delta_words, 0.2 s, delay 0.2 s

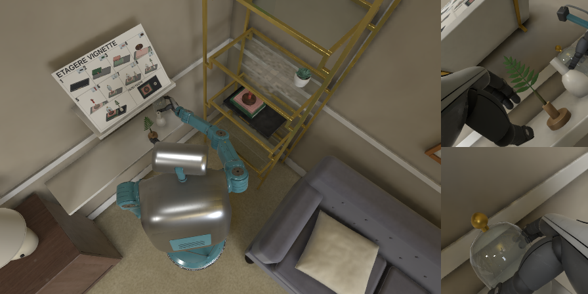R -313 1307 941, -94 32 6, 7 0 100, 83, tips 15 -3 125, 21 97 127, 4 94 125. L -301 1284 643, -47 66 58, 42 75 -51, 42, tips 15 -18 125, 21 -75 126, 4 -76 125. Base. Camera 2169, 5 89 44, 100 -5 0

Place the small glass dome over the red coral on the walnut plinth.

R right 9 up 19 away 2 cw 2 close 15t500513501i500496501m500491499 L open 1t500500500i500500500m500500500 B500500500
